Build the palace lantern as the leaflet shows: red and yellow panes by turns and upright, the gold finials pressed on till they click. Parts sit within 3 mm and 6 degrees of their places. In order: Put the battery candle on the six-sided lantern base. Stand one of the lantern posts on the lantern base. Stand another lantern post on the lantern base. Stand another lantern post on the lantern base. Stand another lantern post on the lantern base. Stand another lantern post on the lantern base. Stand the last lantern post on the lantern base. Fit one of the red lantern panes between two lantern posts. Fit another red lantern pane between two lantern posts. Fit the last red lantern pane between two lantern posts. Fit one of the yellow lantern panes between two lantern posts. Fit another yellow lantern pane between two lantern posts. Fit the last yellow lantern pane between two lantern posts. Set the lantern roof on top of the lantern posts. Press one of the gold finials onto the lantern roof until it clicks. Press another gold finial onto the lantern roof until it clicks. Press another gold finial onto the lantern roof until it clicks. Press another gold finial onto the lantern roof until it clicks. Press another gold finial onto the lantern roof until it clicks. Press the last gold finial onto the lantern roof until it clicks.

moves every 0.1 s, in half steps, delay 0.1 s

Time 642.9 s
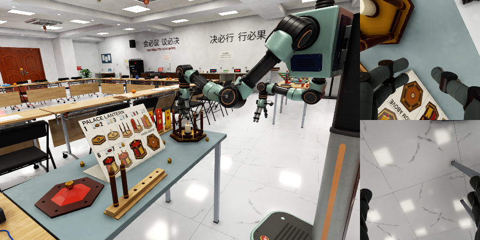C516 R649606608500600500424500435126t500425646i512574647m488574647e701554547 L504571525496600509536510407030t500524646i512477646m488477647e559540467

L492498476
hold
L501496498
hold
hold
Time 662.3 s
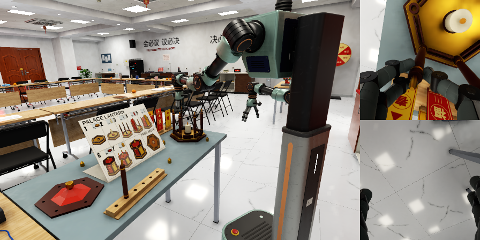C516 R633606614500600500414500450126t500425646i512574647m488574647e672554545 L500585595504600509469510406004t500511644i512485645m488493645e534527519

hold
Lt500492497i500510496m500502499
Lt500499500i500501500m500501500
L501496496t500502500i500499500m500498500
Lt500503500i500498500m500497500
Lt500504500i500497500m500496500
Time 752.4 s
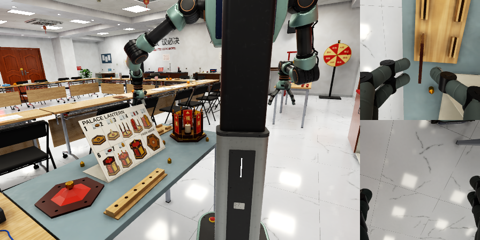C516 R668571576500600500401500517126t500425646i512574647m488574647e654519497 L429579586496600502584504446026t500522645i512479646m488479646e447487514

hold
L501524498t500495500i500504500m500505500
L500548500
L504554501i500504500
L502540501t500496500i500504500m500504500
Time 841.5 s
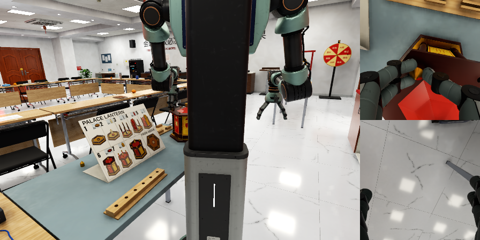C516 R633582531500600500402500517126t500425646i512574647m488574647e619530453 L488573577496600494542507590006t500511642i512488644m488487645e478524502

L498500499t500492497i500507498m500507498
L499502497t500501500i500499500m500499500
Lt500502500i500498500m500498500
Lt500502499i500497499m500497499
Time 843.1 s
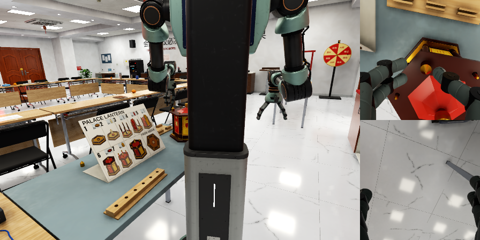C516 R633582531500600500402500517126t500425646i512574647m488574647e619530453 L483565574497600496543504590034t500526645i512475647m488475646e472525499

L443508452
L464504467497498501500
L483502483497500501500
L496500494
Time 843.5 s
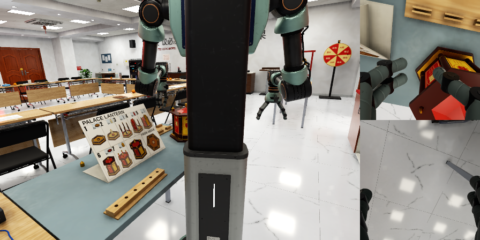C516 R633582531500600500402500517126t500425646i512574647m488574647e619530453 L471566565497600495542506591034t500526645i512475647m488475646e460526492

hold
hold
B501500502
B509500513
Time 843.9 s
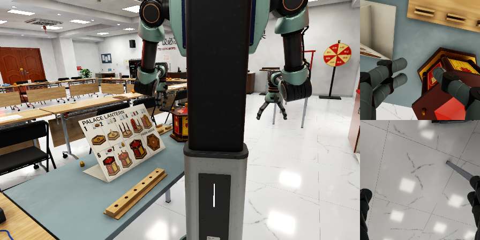C516 R633582531500600500402500517126t500425646i512574647m488574647e619530453 L471567565496600494542507590034t500526645i512475647m488475646e460526491

L499498497 B521501531
B532502547
B537503554
B534502548
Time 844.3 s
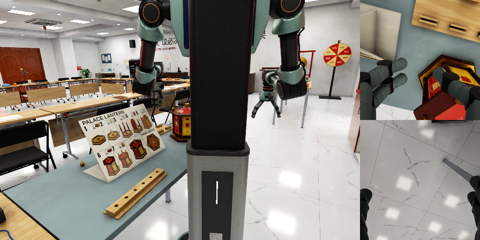C516 R626582544500600501400500510126t500425646i512574647m488574647e618530466 L462566565497600495535506593034t500526645i512475647m488475646e456526493

B524502534
B509501515
hold
hold
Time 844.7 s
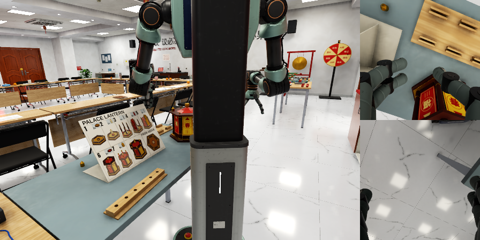C516 R615583566500600499400500500126t500425646i512574647m488574647e615530485 L449568571498600493526508596034t500526646i512475647m488475646e451526494

hold
hold
hold
hold
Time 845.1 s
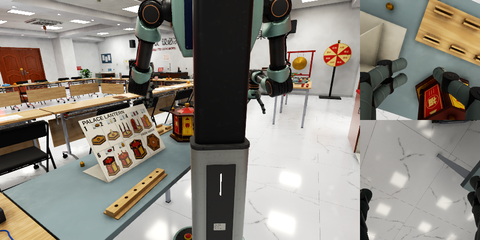C516 R616582562500600500400500500126t500425646i512574647m488574647e615530484 L450566567497600494526506596034t500526646i512475647m488475646e452526494

hold
hold
hold
hold
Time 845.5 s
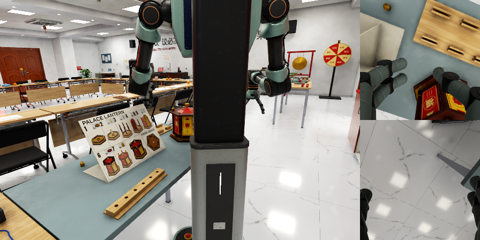C516 R615582564500600500400500500126t500425646i512574647m488574647e615530484 L449567568498600494526507596034t500526646i512475647m488475646e451526494

R499506502 L499506502
R499516502e499516504 L501516503e503516503
R500522500e499526502 L500522500e501526503
R501516496e501522503 L500516496e499522502
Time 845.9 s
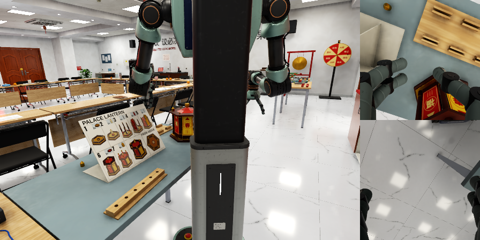C516 R615584564500600500400500500126t500425646i512574647m488574647e615531484 L449568568498600494526507596034t500526645i512475647m488475646e452527494

hold
hold
R499498497 L501498498
hold
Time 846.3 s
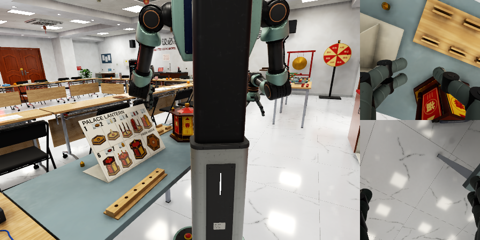C516 R615586564500600500400500500126t500425646i512574647m488574647e615534484 L449570568498600494526507596034t500526646i512475647m488475646e451530494

hold
L481510504499500497500t500502500i500498500m500498500
L461524511498498493500
L436540516497496490500
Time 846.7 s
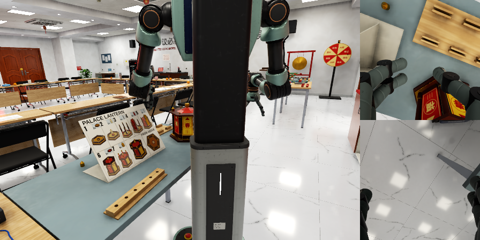C516 R615586564500600500400500500126t500425646i512574647m488574647e615534484 L449571569498600493526507596034t500526646i512475647m488475646e451529494

L424548513499494487500
L421556499499492485500
L433556480501490486500
L443560459501488486500
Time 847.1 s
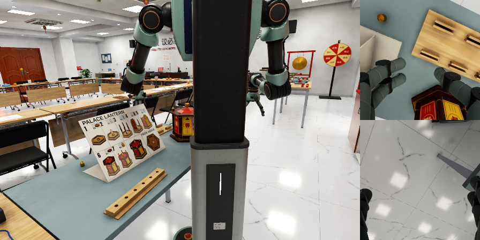C516 R615586564500600500400500500126t500425646i512574647m488574647e615534484 L435581571507599492523507597038t500528646i512473647m488473646e441524497

L448566441499486485500
L451570432499484485500
L456570431499482485500
L460568433501482486500
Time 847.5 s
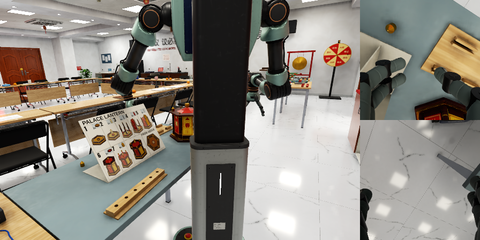C516 R615586563500600500400500500126t500425646i512574647m488574647e615534484 L424595561519598493514505599038t500528646i512473647m488473646e432522489

L463562434501484486500
L472548444502486488500
L481532460503490493500
L493514480
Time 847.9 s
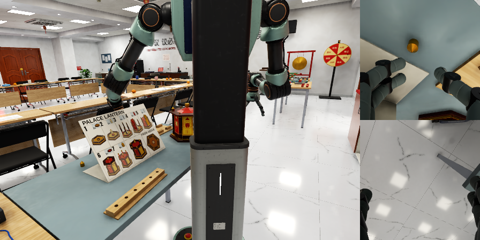C516 R615586564500600500400500500126t500425646i512574647m488574647e615534484 L416608548530595496502503600038t500528646i512473647m488473646e428521482

L499504491
hold
hold
hold
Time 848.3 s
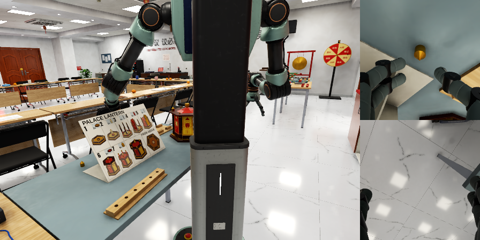C516 R615586564500600500400500500126t500425646i512574647m488574647e615534484 L415610545531595498501502600038t500528646i512473647m488473646e427521481

hold
L503498499
hold
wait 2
L500520500t500495500i500505500m500505500
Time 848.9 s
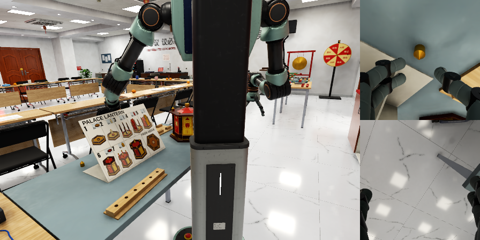C516 R615586564500600500400500500126t500425646i512574647m488574647e615534484 L416610546531595498501502600038t500528646i512473647m488473646e428521481

L499544497500498500500
L501550498t500495500i500505500m500505500
L501538498t500496499i500503499m500503499
L503520499t500484494i500513496m500512496
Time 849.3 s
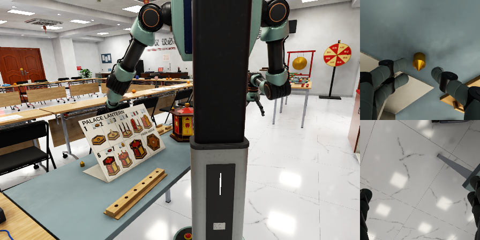C516 R615586564500600500400500500126t500425646i512574647m488574647e615534484 L415616546531595498500503600030t500524646i512477647m488477646e431522486

Lt500494498i500505499m500504499
Lt500486495i500511497m500511497
Lt500508503i500495502m500495502
Lt500510504m500495502
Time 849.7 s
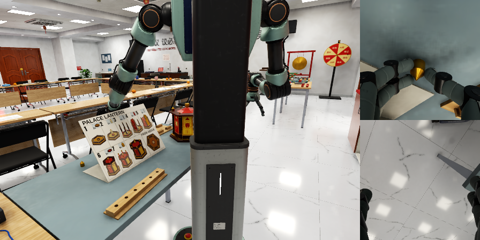C516 R615586564500600500400500500126t500425646i512574647m488574647e615534484 L416620546531595498500503600012t500514642i512484645m488485644e432522489

Lt500512504i500494502m500493502
Lt500499502i500502501m500502501
L501500498t500495500i500505500
L501502498t500493499
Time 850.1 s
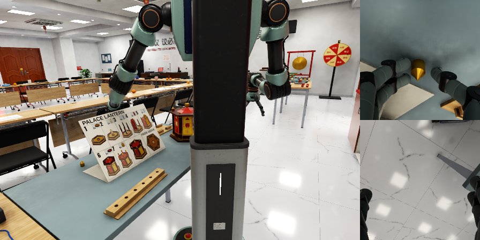C516 R615586564500600500400500500126t500425646i512574647m488574647e615534484 L415620546531595498500503600026t500523646i512480647m488480646e432522489

Lt500494499i500505500m500505500
L501496498500502500500t500492497i500505498m500504498
L501488498t500499500i500503500m500503500
L502478501t500491496i500507497m500506497
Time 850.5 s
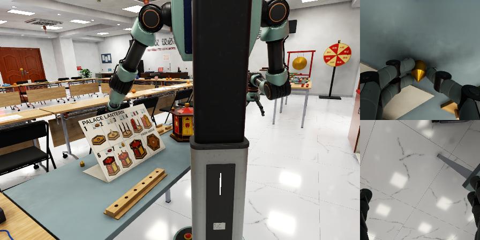C516 R615586564500600500400500500126t500425646i512574647m488574647e615534484 L415620546531595498500503600014t500516646i512485647m488485647e432522490

L509466514498504499500t500482492i500514494m500514495
L518456531498508499500t500474487i500520491m500519492
L537444555499514497500
L550440569497518497500m500519492
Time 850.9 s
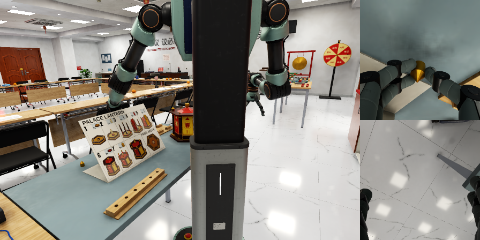C516 R615586563500600500400500500126t500425646i512574647m488574647e615534484 L417614549531595496503503600009t500513645i512487646m488487646e432522489

L559436579496520499500t500479489i500518492m500518492
L565438577498520499500t500480490i500517493m500517493
L573440571500520500500t500481490i500516493m500516493
L577442560498518499500
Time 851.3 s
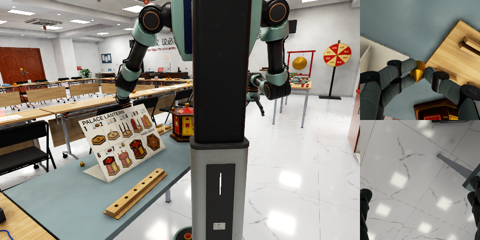C516 R615586564500600500400500500126t500425646i512574647m488574647e615534484 L428602564531594490516505599009t500513645i512487646m488487646e437521500

L585444552498516499500t500482491
L588444549497514501500
L591444546497514501500
L592442544498514499500i500515494m500515494
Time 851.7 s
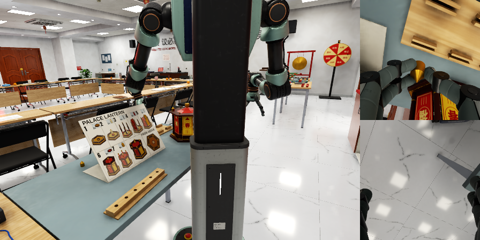C516 R615586564500600500400500500126t500425646i512574647m488574647e615534484 L445591576530594485528506596009t500513645i512487646m488487646e446520509

L592444540498514499500
L592442540498512499500
L593442536498512499500
L594442534498512499500
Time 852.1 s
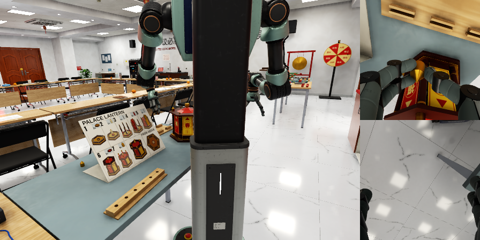C516 R615586564500600500400500500126t500425646i512574647m488574647e615534484 L463580586528594481537508593009t500513645i512487646m488487646e458518518

L595448531497512501500
L602454529499512502500
L605466524502512501500
L605476522504512501500
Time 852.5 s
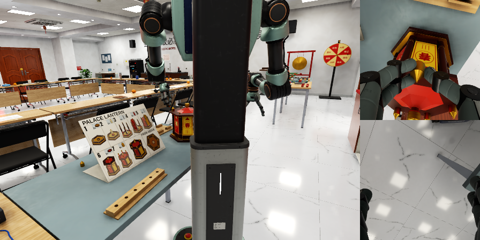C516 R615586564500600500400500500126t500425646i512574647m488574647e615534484 L483569593526594477545509589009t500513645i512487646m488487646e471513526

L585486514504508501500
L559490508502506501500
L529496503
hold
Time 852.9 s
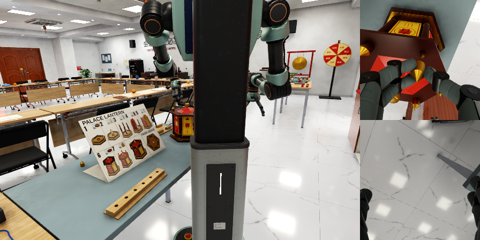C516 R616586564500600500400500500126t500425646i512574647m488574647e615534484 L501566597523595477551508586009t500513645i512487646m488487646e482508530

hold
L497496497t500483492
hold
L497498497502500501500
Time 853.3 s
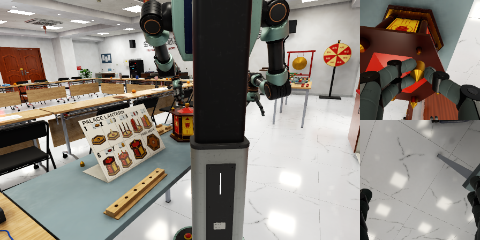C516 R615586564500600500400500500126t500425646i512574647m488574647e615534484 L502566597523595477551508586009t500513645i512487646m488487646e483508530

L493502497504500500500
L486508497507500498500
L488516498
L493524497503500499500
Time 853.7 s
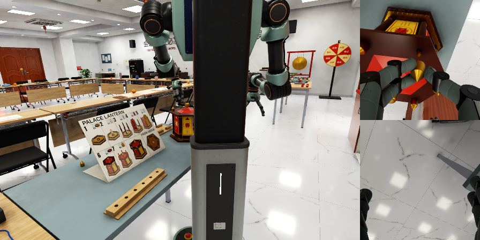C516 R615586564500600500400500500126t500425646i512574647m488574647e615534484 L501567597523595480551506586009t500513645i512487646m488487646e482510529

L499522497
L499518497
L499512497
L499510497
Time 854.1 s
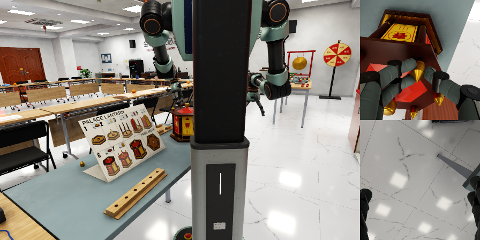C516 R615586564500600500400500500126t500425646i512574647m488574647e615534484 L500571597524595481551505586009t500513645i512487646m488487646e482510529

hold
L499500497
hold
hold
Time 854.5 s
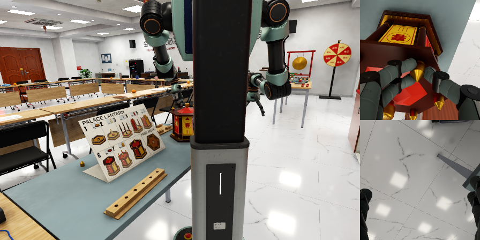C516 R615586564500600500400500500126t500425646i512574647m488574647e615534484 L500573597524595481551505586009t500513645i512487646m488487646e482510529

hold
hold
L497498497
hold
hold
L498498495
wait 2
L499502497t500473484i500523489m500524488
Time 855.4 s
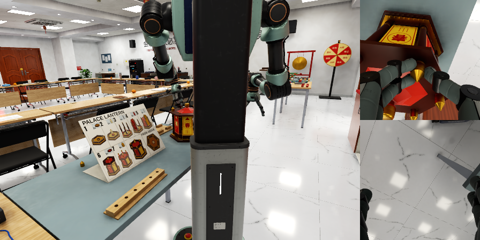C516 R615586564500600500400500500126t500425646i512574647m488574647e615534484 L500573597524595481551505586009t500513645i512487646m488487646e482510528

L499510497t500464475i500531483m500531483
L499518497498500499500t500463474i500531482m500532482
L500524496497500501500i500532482
L498534493496500500500
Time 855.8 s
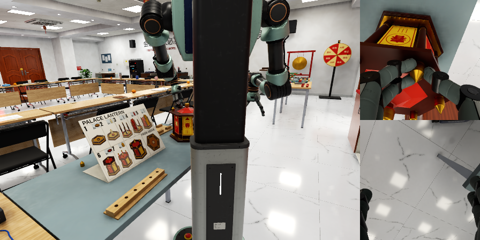C516 R615586563500600500400500500126t500425646i512574647m488574647e615534484 L500575597524595480551505586007t500512644i512487646m488487646e482509529

L497542490496500500500t500464474i500532482
L495544492
L495544490
hold
